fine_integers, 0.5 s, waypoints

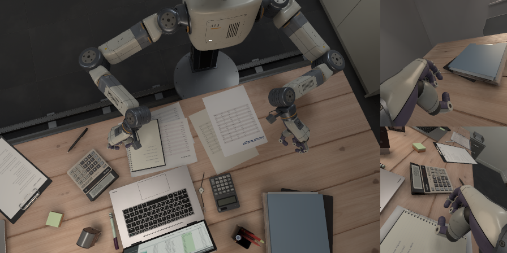R 507 -512 827, 24 -2 -97, -3 -100 1, 12, tips 18 28 106, 18 66 107, 6 43 75, -10 40 66, -21 39 60. L 662 146 894, 48 -11 -87, -72 -62 -32, 19, tips 16 -23 107, 17 -70 107, 6 -43 74, -10 -40 66, -21 -39 59. Camera 760 -284 1905, -26 6 -96, 21 98 0
50665,-51175,82728,31048,-372,3765,1212,1765,2770,10606,1751,6616,10750,636,4349,7454,-987,3992,6648,-2145,3897,5985,66234,14633,89367,-26189,13166,-7479,1851,1632,-2322,10654,1697,-7014,10744,605,-4333,7411,-980,-4018,6582,-2124,-3863,5920

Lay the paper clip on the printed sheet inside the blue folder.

46421,-56032,79470,30712,-2607,2387,1214,1782,2769,10634,1732,6557,10754,604,4423,7413,-992,3998,6676,-2120,3899,5997,66442,8974,88373,-25324,14041,-5041,1866,1631,-2243,10637,1691,-6934,10727,604,-4364,7441,-1069,-4029,6609,-2089,-3859,5880
